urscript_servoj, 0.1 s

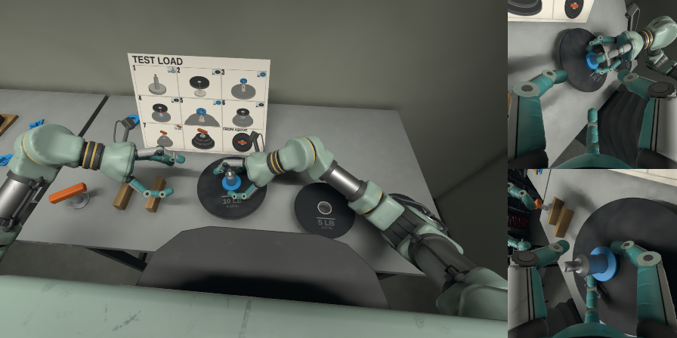R joints 38 19 -56 101 -129 70 -53, 427 104 67, 0 80 -60, 0 -60 -80, 67, tips 0 -47 146, 35 19 148, -34 19 148. L joints 3 52 1 118 -107 88 -76, 390 239 150, 21 -79 -57, 15 -56 82, 84, tips 0 50 147, 43 -24 146, -43 -25 147. Torso joints 422. Base. Head 5 56. Camera 96 8 625, 55 4 -83, 8 -100 0
servoj([0.6607, 0.3333, -0.9855, 1.7665, -2.2534, 1.2205, -0.9273]) # right
rq_move(134) # right
set_thumb([0.000, -0.047, 0.146]) # right
set_index([0.035, 0.019, 0.148]) # right
set_middle([-0.034, 0.019, 0.148]) # right
servoj([0.0552, 0.9117, 0.0153, 2.0672, -1.8613, 1.5404, -1.3293]) # left
rq_move(105) # left
set_thumb([0.000, 0.050, 0.147]) # left
set_index([0.043, -0.024, 0.146]) # left
set_middle([-0.043, -0.025, 0.147]) # left
set_torso([0.422])
set_base([0.000, 0.000, 0.0000])
set_head([0.0803, 0.9779])

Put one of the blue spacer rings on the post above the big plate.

servoj([0.6643, 0.3342, -0.9849, 1.7706, -2.2537, 1.2246, -0.9229]) # right
rq_move(135) # right
rq_move(104) # left
set_index([0.043, -0.025, 0.146]) # left
set_base([0.000, 0.000, -0.0001])
set_head([0.0809, 0.9763])
